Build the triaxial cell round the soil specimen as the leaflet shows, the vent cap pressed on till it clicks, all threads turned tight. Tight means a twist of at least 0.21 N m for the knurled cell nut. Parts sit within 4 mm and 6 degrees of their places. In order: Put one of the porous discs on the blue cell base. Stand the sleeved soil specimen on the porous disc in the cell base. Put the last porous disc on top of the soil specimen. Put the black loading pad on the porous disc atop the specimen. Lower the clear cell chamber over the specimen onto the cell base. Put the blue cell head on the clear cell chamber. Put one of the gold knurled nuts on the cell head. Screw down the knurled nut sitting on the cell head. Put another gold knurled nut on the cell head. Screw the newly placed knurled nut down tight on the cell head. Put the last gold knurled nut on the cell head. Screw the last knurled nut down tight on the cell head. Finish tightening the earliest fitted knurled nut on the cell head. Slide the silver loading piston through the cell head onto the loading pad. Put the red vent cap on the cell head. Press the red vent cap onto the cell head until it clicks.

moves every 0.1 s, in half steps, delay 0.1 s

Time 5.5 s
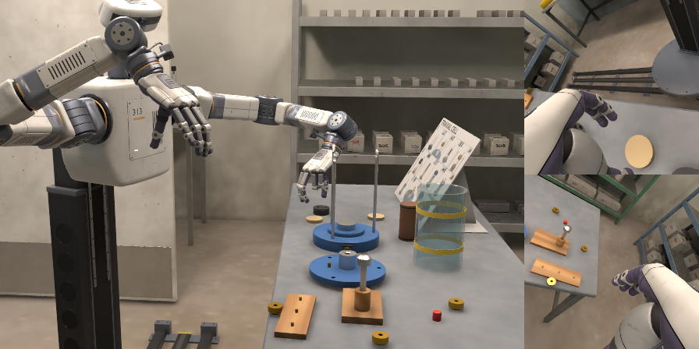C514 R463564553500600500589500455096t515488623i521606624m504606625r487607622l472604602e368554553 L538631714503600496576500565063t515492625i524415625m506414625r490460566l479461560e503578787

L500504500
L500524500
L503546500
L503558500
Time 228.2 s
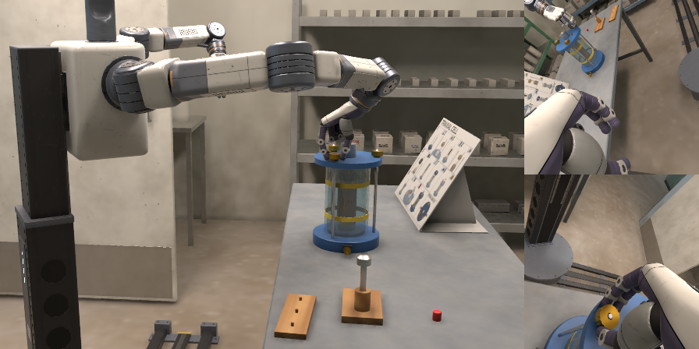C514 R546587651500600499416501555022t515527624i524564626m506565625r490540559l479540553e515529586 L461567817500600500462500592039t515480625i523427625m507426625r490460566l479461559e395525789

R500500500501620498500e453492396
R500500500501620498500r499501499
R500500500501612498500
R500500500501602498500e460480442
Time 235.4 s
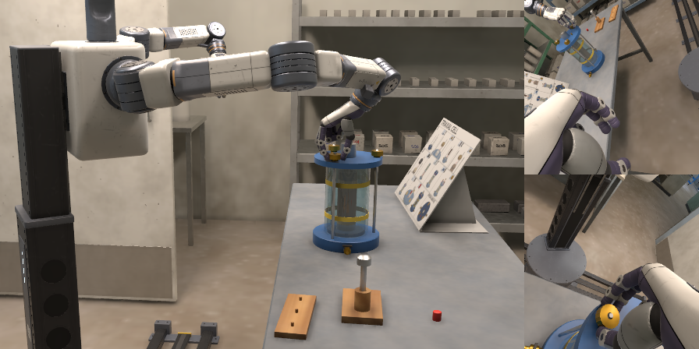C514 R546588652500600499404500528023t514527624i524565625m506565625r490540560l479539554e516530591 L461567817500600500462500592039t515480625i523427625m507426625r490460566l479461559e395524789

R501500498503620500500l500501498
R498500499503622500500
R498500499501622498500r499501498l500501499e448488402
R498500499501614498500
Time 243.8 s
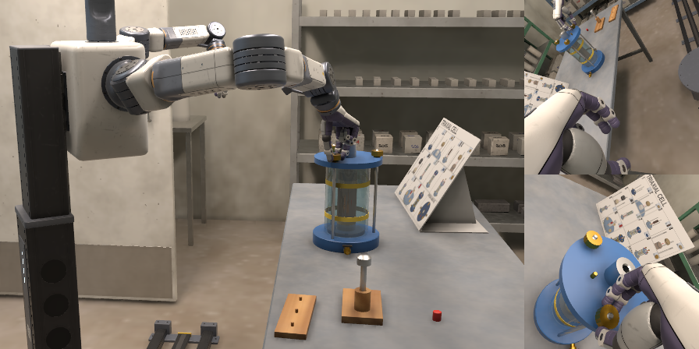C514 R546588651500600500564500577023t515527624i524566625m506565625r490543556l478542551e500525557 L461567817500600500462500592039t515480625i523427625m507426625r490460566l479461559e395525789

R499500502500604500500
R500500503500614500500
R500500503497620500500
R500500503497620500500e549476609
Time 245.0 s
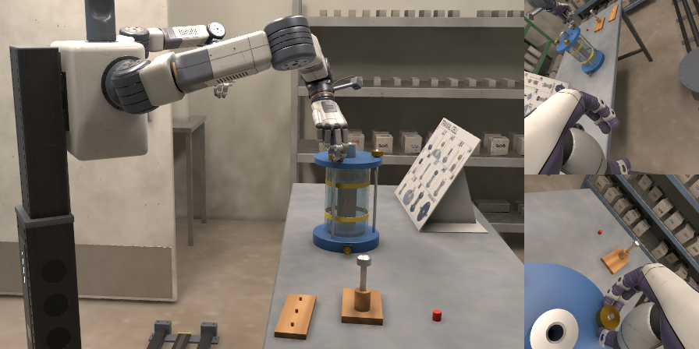C514 R546588651501600501525500403023t514527624i523565625m506565625r490543556l478542551e515518601 L461568817500600500462500592039t515480625i523427625m507426625r490460566l479461559e395525789

R500500500500542503500t506510498m499493498
hold
hold
hold
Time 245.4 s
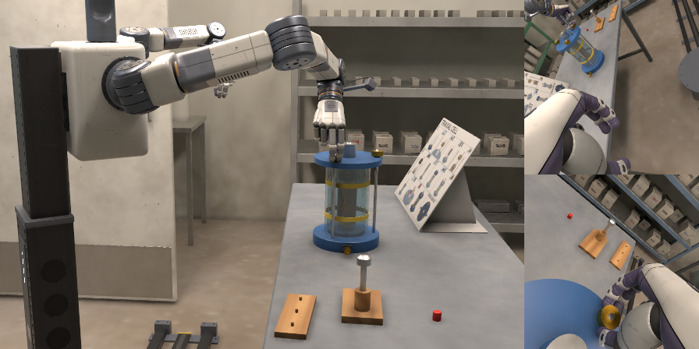C514 R546588651500600501493501400023t514527624i523565625m506565625r490543556l478542551e515518606 L461567817500600500462500592039t515480625i523427625m507426625r490460566l479461559e395525789

R499500502499496502500t505509498m500494498
R499500502499488502500t502504499i500499500m500497499
R500500500500466500500t500499500i500501500m500501500
R500500500500444500500t500497500i500502500m500503500e493482477
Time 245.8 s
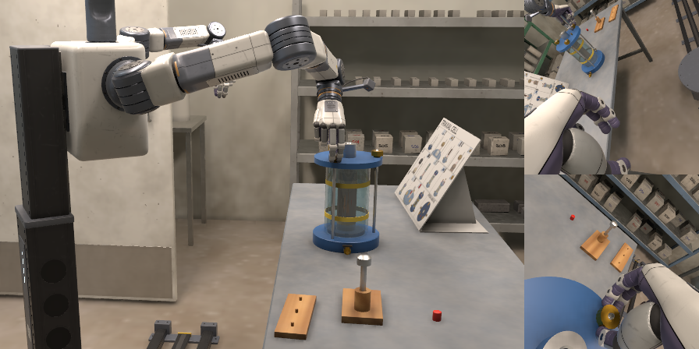C514 R546588652500600500496500400023t515527624i524565625m506565625r490543556l478542551e515518606 L461567817500600500462500592039t515480625i523427625m507426625r490460566l479461559e395525789

R500500500501418498500t499496500i500504500m500504500
R500500500500402500500
R498500499500392500500i500502500m500503500r500500501e485482432
R498500499500390500500t500499500i500501500r500498504l500500503
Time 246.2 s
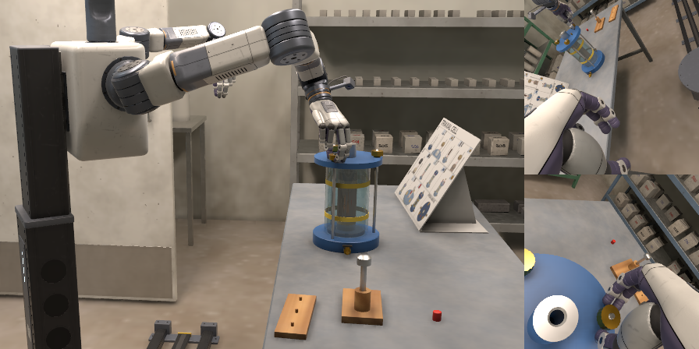C514 R546588652500600500549500413031t514523624i524569625m506569626r490543556l478542551e514515599 L461568817500600500462500592039t515480625i523427625m507426625r490460566l479461559e395525789

R498500499500388500500i500501500r500499504l501498505
R500500500500390500500t501500500e480526397
R500500500500390500500r500500502l500500503
R500500500500390500500r500500502l500500502
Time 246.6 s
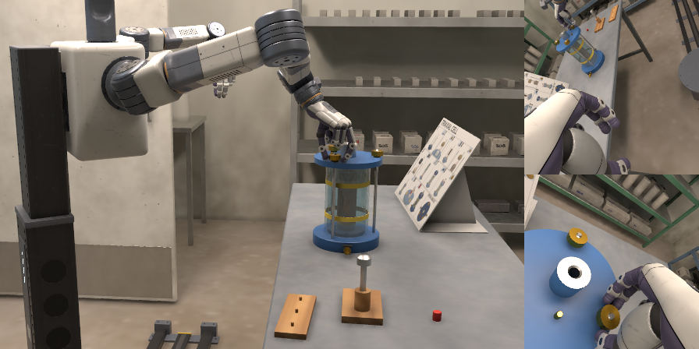C514 R546588652500600500591500460033t514523624i524570625m506571625r490542560l479540555e511515583 L461568817500600500462500592039t515480625i523427625m507426625r490460566l479461559e395525789

R500500500501390498500
R501500498503396500500t500504501i500496501m501495500r500499505l501499503e461532412
R501500498503422500500
R501498498502452501500t500504500i500495500m500495500
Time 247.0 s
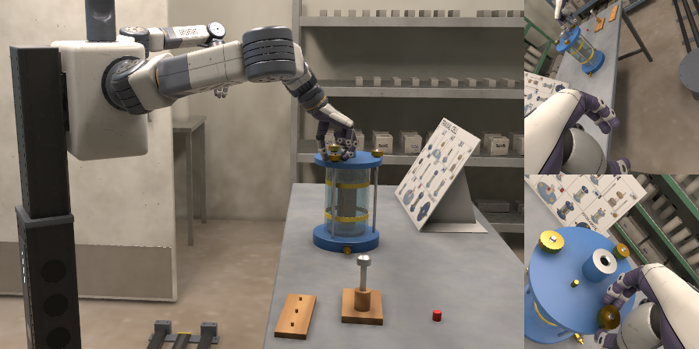C514 R545588652500600499596500529031t515523624i524570625m506570625r490541563l479540558e504522564 L461567817500600500462500592039t515480625i523427625m507426625r490460566l479461559e395525789

R502500501500476500500t500506500i500493500m500495500
R502500501500488500500t500503499i500497499m500499499
Rt501511497i499495498m500496498r500500499l500500499
R500500500502504501500t502520494i499492497m499493497r500500497l500500497
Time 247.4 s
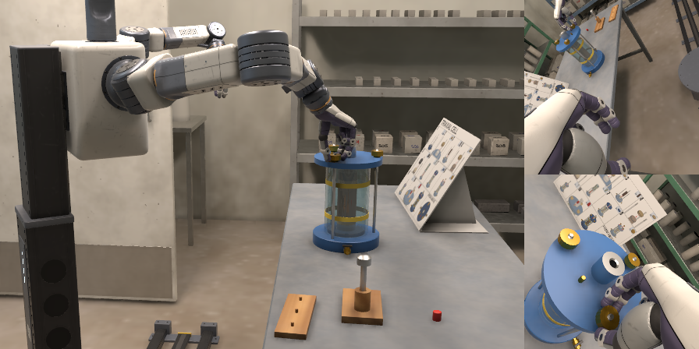C514 R546588652500600500586500551024t515526625i524565626m506565625r490540566l479539560e502524560 L461568817500600500462500592039t515480625i523427625m507426625r490460566l479461559e395524789

R500500500500528500500t502525492i498489497m499490496
R502500501500548500500r500500497
R502500501500542500500i498489497m500489496r500500497l501501498
R503500500500522500500t505523493l501501498
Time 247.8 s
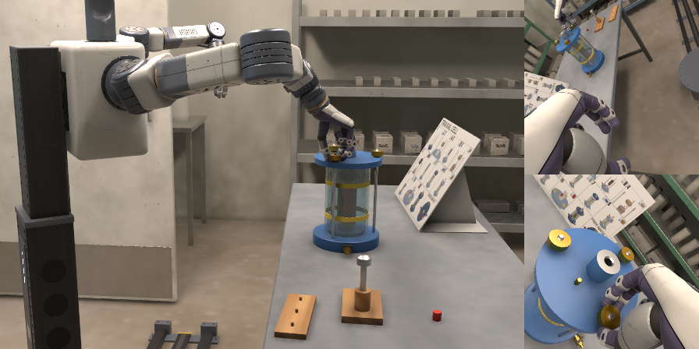C514 R545588652500600500594500534021t512528624i524564625m506565625r490540563l479540557e503523562 L461567817500600500462500592039t515480625i523427625m507426625r490460566l479461559e395524789

Rt507523493r500500497l501501498
R503500497500502500500t508523493r500500497l500500498
hold
Rt508524492r500501497l500500498
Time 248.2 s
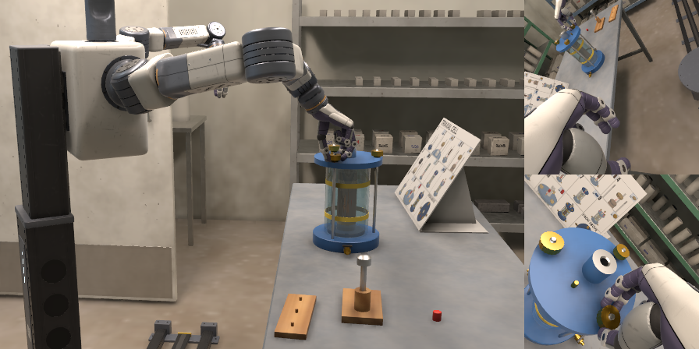C514 R545588652500600500596500529021t512528624i524563625m506565625r490540559l479540554e504523564 L461567817500600500462500592039t515480625i523427625m507426625r490460566l479461559e395524789

R501500498500514500500
R501500498500538500500e513482531
R501500498500546500500t508524492r499501499l500501499
R501500498498532499500
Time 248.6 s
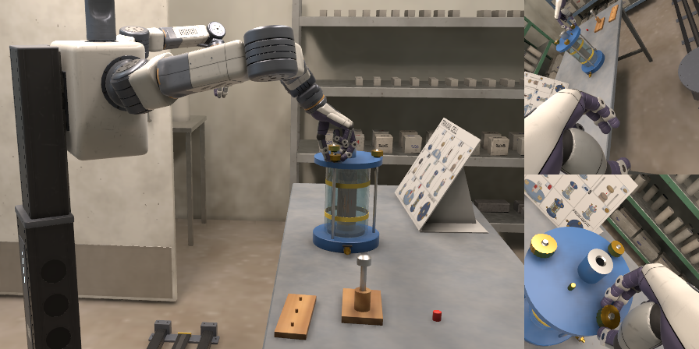C514 R545588652500600501599500516021t513528624i524564625m506565625r490541557l479541552e505522566 L461567817500600500462500592039t515480625i523427625m507426625r490460566l479461559e395524789

R501500498
Rr500501499l500501499
hold
R501500498500506503500
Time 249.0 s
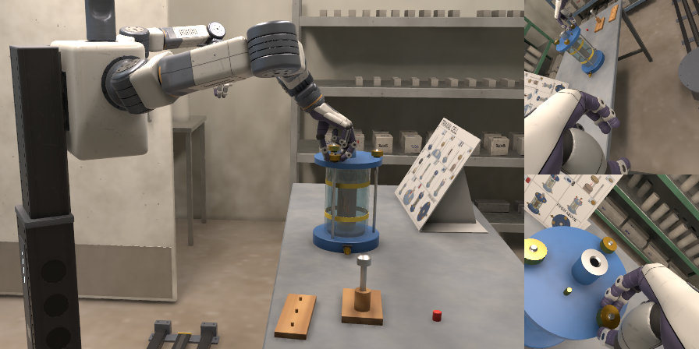C514 R545588652501600500600499507021t513528624i524564625m506565625r490542556l478542551e507520569 L461568817500600500462500592039t515480625i523427625m507426625r490460566l479461559e395524789

R501500498500526503500
R501500498500546500500t509524492i497489496r500501500
R501500498498540499500
R501500498500522500500
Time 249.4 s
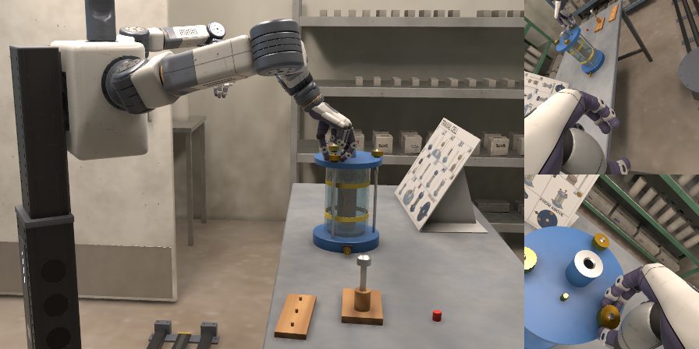C514 R546588652500600500599500489022t513528624i524564625m507565625r490543556l478542551e508519573 L461568817500600500462500592039t515480625i523427625m507426625r490460566l479461559e395524789

hold
hold
R499500494500526500500e506486528
R500500497499548502500
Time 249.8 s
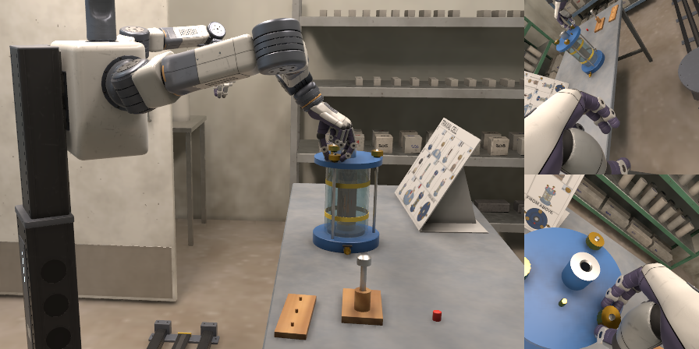C514 R546588652500600501599500484021t517528624i523563625m507565625r490543556l478542551e509519575 L461568817500600500462500592039t515480625i523427625m507426625r490460566l479461559e395524789

R500500497497542500500
hold
R500500497500506500500
hold
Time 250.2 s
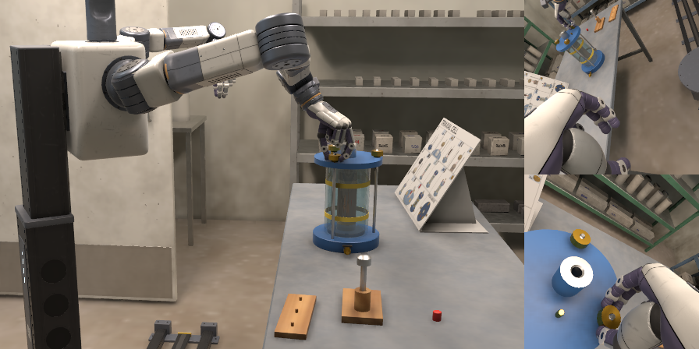C514 R546588652500600500593500463021t515528624i524563625m506566625r490543556l478542551e511517581 L461568817500600500462500592039t515480625i523427625m507426625r490460566l479461559e395524789

hold
R500500497
R500500497500506500500
R500500497500516500500
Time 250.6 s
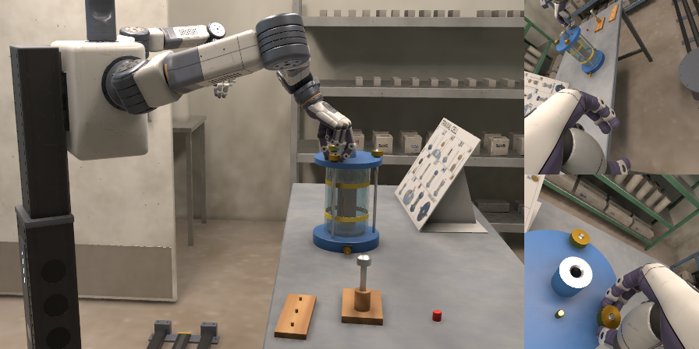C514 R546588652500600500593500462021t515528624i524563625m506566625r490543556l478542551e511517582 L461568817500600500462500592039t515480625i523427625m507426625r490460566l479461559e395524789

R500500497500520500500
hold
R500500497499506502500
hold
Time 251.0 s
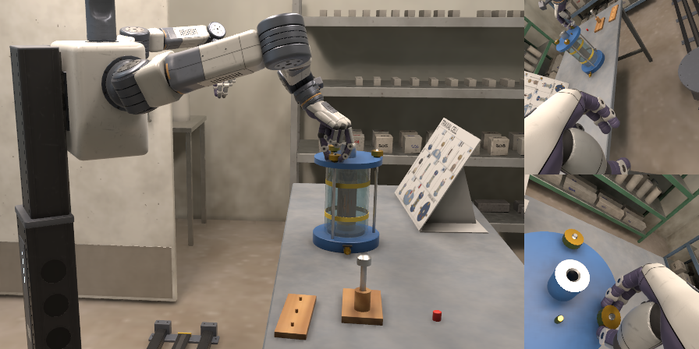C514 R546588652501600500589500454021t514528624i524563625m506566625r490543556l478542551e512517584 L461568817500600500462500592039t515480625i523427625m507426625r490460566l479461559e395524789

Ri498491497m499488494
R500500497500504500500
R498500496500516500500
R498500496500528500500
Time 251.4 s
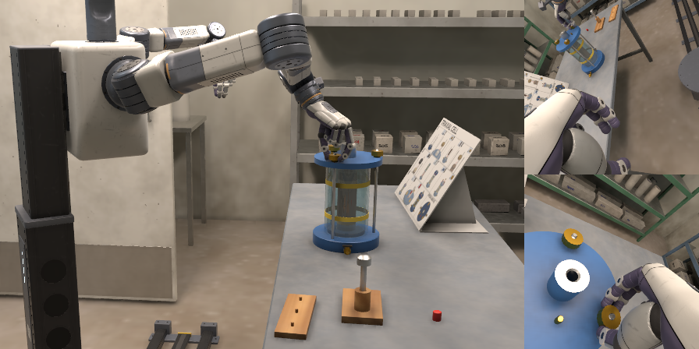C514 R546588652500600500588500453021t514528624i524563625m506565625r490543556l478542551e512517584 L461568817500600500462500592039t515480625i523427625m507426625r490460566l479461559e395524789

R500500497500526500500
R500500497
hold
hold
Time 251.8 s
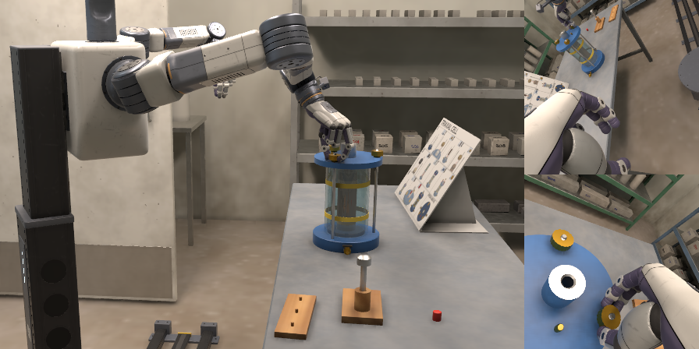C514 R546588652501600500581499442021t513528624i524564625m506565625r490543556l478542551e513517587 L461568817500600500462500592039t515480625i523427625m507426625r490460566l479461559e395524789

R500500497502516501500
R500500497502528501500
R500500497499526502500
hold
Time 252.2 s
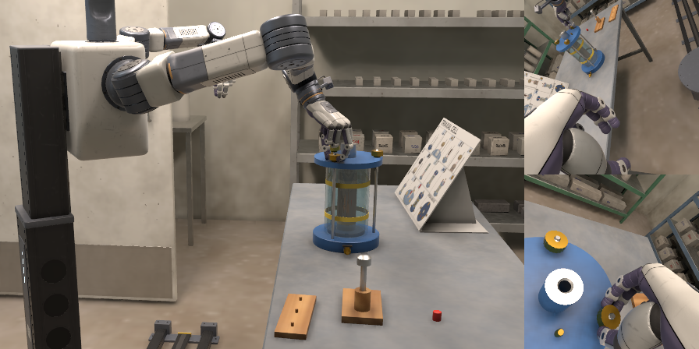C514 R546588652500600501575500434021t513528624i524564625m506565625r490543556l478542551e513517589 L461568817500600500462500592039t515480625i523427625m507426625r490460566l479461559e395524789

Rt510523492i498490497m500488496
hold
R498500496
R498500496500506500500
R498500496500516500500
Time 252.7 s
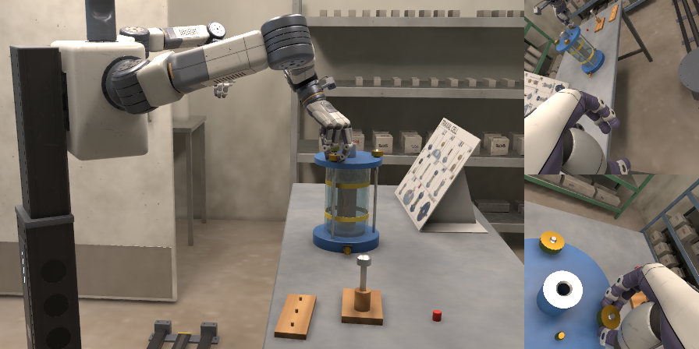C514 R546588652500600500573500432021t513528624i524563625m506566625r490543556l478542551e513517591 L461568817500600500462500592039t515480625i523427625m507426625r490460566l479461559e395524789

R500500497502518501500t511524492m499488495e502496514
hold
R498500496500506500500
R498500496
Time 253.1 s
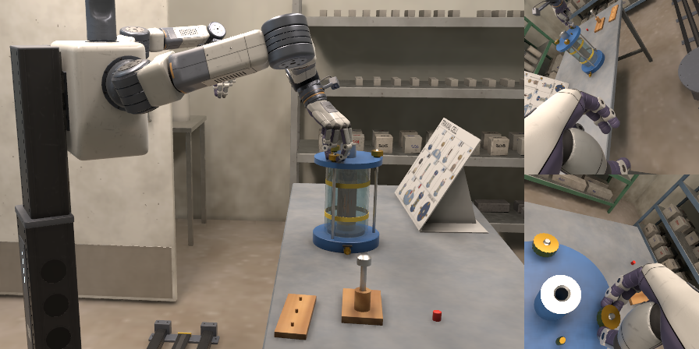C514 R546588652500600500568500426021t513528624i524563625m506566625r490543556l478542551e514517592 L461568817500600500462500592039t515480625i523427625m507426625r490460566l479461559e395524789

hold
Rt509518495i498492498m500491497
R500500497502498501500t503506499i499497499m500497499
R500500497502490501500t500499500i500501500m500501500
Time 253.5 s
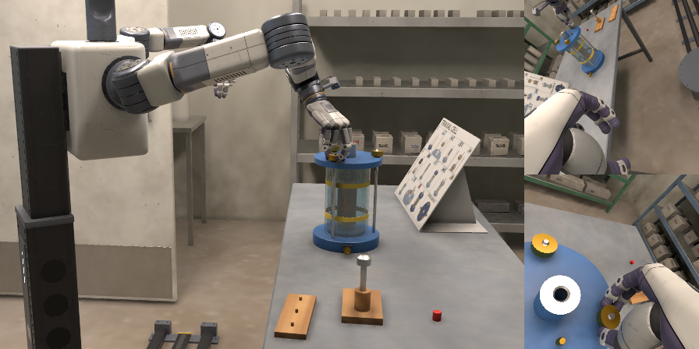C514 R546588652501600500567499426022t513528624i524564625m506566625r490543556l478542551e514517593 L461568817500600500462500592039t515480625i523427625m507426625r490460566l479461559e395524789

R498500499500468503500t500497500i500503500m500503500
R498500499499442502500t501496500i500505500m500505500
R498500499500418500500t502495500i499506500m500506500r500498503l501498503e481502431
R498500499501406498500t502497500m500503500l501497504
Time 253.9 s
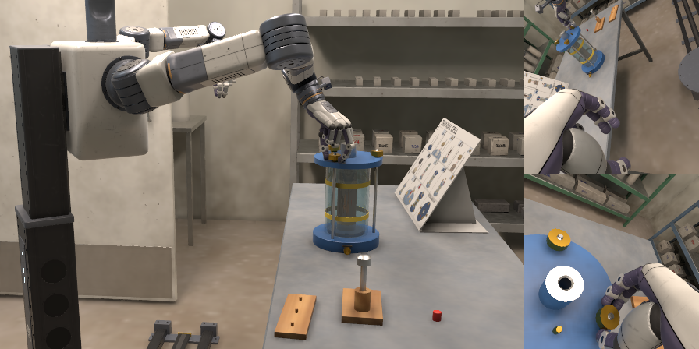C514 R546588651500600500583500445030t513524624i524568625m506569625r490543556l478542551e513517588 L461568817500600500462500592039t515480625i523427625m507426625r490460566l479461559e395524789

R498500499500400500500r500498507l500499504
R500500500500398500500r500500504l500499502e466522406
R500500500500398500500t500501500r500500503l501498503
R500500503503402500500t500506500i500495500m500495500r500499504l501499504
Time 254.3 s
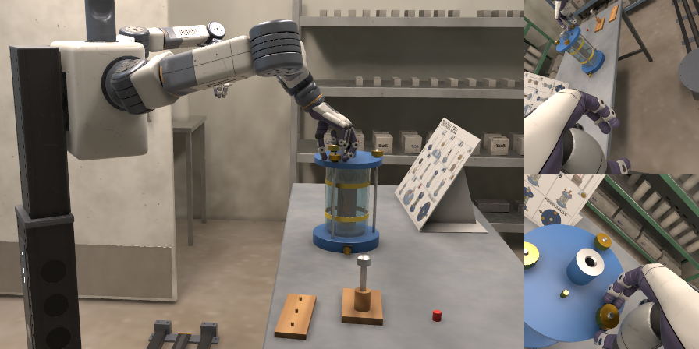C514 R545588651500600499600500498035t515522624i524571625m506572625r490541562l478540555e508520572 L461567817500600500462500592039t515480625i523427625m507426625r490460566l479461559e395524789

R499500502503424500500r500499504
R502500501503452500500i500495500m500495500
R500500500500476500500t500504500i500495500m500495500l500500501
R502500501500488500500t500499500i500495500m500501500
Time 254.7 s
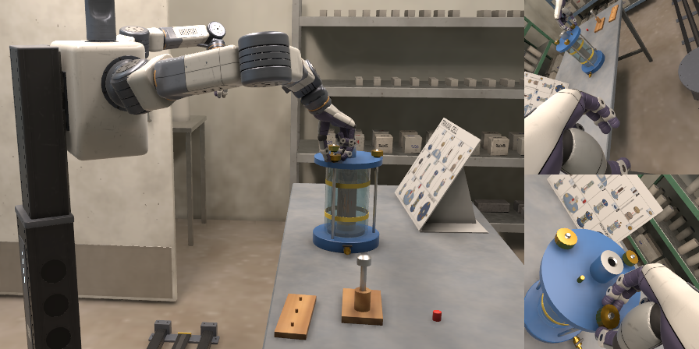C514 R545588651500600500587500548025t515526625i524567625m506567625r490540566l479539559e502524560 L461567817500600500462500592039t515480625i523427625m507426625r490460566l479461559e395524789

R500500500t500502500i500499500m500499500
R500500500502504501500t501510497i499496498m500496498r500500498l500500499e499492502
R498500499502528501500t501518495i499494498m500492497r500500497l501500497
R500500500500548500500t501515496i499494498m500493498
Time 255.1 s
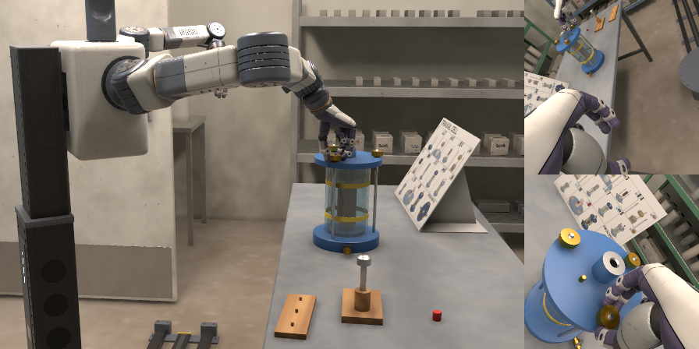C514 R545588651500600500587500550023t515527624i524565625m506566625r490540565l479539559e502525560 L461568817500600500462500592039t515480625i523427625m507426625r490460566l479461559e395524789

R502498501498544499500t501515496i499493498m499492497r500500497l501501497
Rt503516496i499492498r500500497l501501497
R501498498500506500500t506518494m499490496r500500497
Rt507521493i498491497m500489496r500500497l500500498
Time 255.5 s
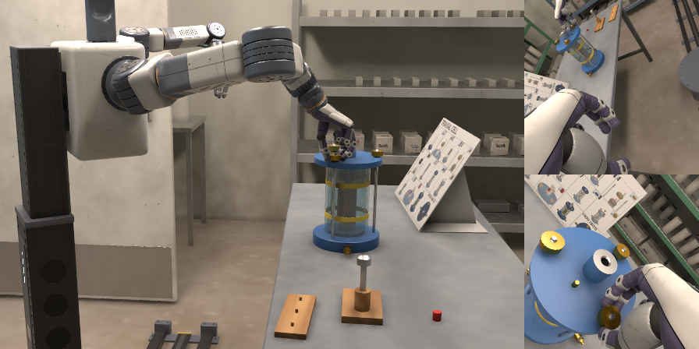C514 R545588652500600500596500529022t512528624i524564625m506566625r490540561l479540555e504522564 L461568817500600500462500592039t515480625i523427625m507426625r490460566l479461559e395525789

Rt507522493r500500497l500500498
R501500498500514500500l500500498
R501500498500538500500t507521493i498490497r500501498l500501498
R501500498500546500500
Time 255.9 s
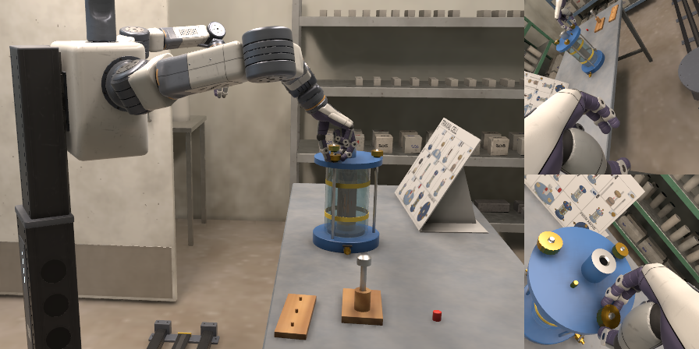C514 R545588652500600500597500525021t512529624i524564625m507566625r491540558l479540552e504522564 L461568817500600500462500592039t515480625i523427625m507426625r490460566l479461559e395525789

R501500498500532500500
Rt511522493m499488495r499501499l500501499e504490514
hold
Rt514522493r499501499
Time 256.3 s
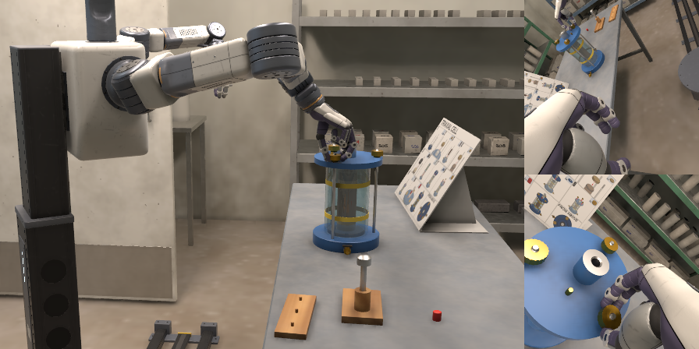C514 R545588652500600500600500507021t509529623i525563625m507566625r490541557l479541551e506521569 L461568817500600500462500592039t515480625i523427625m507426625r490460566l479461559e395525789

hold
R503498497499504502500t515522493r500502499
R500498497499514502500
R501500498500524500500
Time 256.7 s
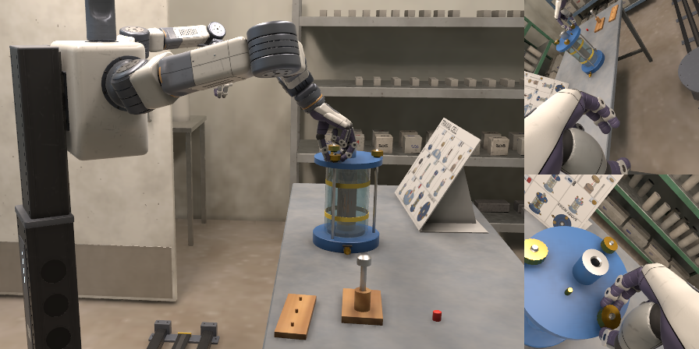C514 R545588652500600500600500507021t511528624i525563625m507566625r490542556l478542551e507520569 L461568817500600500462500592039t515480625i523427625m507426625r490460566l479461559e395524789

R501500498500522500500
Rt515523492i497491497
Rt508522492
Rt504521493
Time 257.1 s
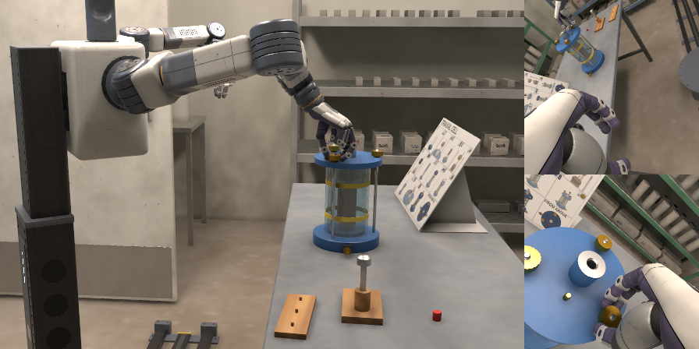C514 R545588652500600500600500496020t519529624i524562625m506566625r490543556l478542551e508519572 L461568817500600500462500592039t515480625i523427625m507426625r490460566l479461559e395524789

Rt495514495m499487495
R498498493t497507498i499496499m500493498
Rt501500500i501500500m501500500
Rt501498500i500502500m500502500
Rt500497500i500504500m500504500
Rt496491501i500509500m500508500r500499502l500499501
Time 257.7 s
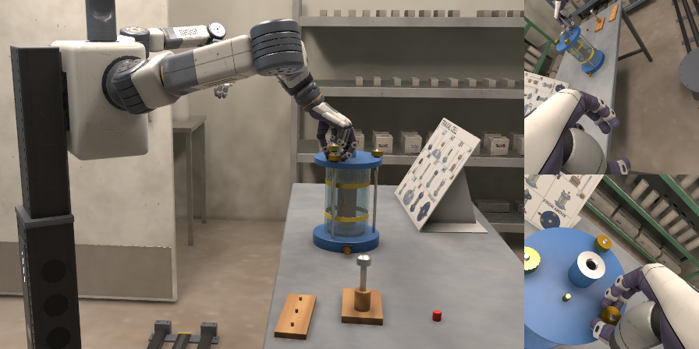C514 R546588652500600500600500495018t526532623i525563625m507567625r490543556l478542551e508519572 L461568817500600500462500592039t515480625i523427625m507426625r490460566l479461559e395524789

Rt491489501i499510500m500507500r500497503l500498505
R500500500t489488501m500503500r500499505l500499504
Rt493495500i499503500r500499503l501498504
Rt497499500r500500502l501499504
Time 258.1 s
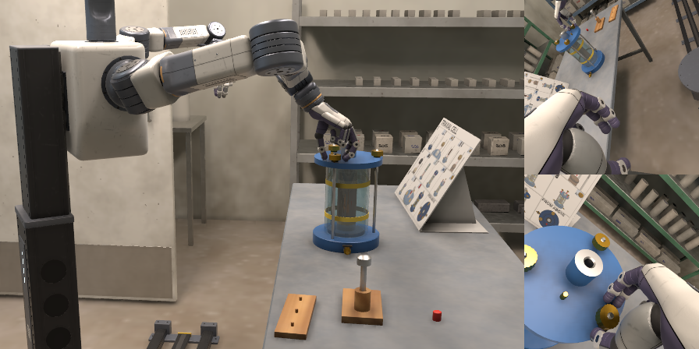C514 R545588651500600500600500495036t520522624i524573625m506574625r490541558l478540553e508519572 L461567817500600500462500592039t515480625i523427625m507426625r490460566l479461559e395524789

Rr500501504l501499504
Rr500500504l500501503
Rr500500502l500500502
R500498500r500500502
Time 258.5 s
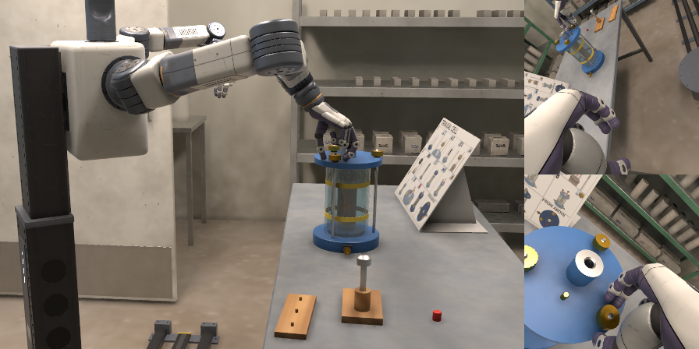C514 R545588652500600500600500495039t516520624i523574625m506574625r490541564l479539559e508519572 L461568817500600500462500592039t515480625i523427625m507426625r490460566l479461559e395524789

R500496500r500499501
R500482500t499500500
R500462500r500499501
R517446508t499499500i500501500m500502500
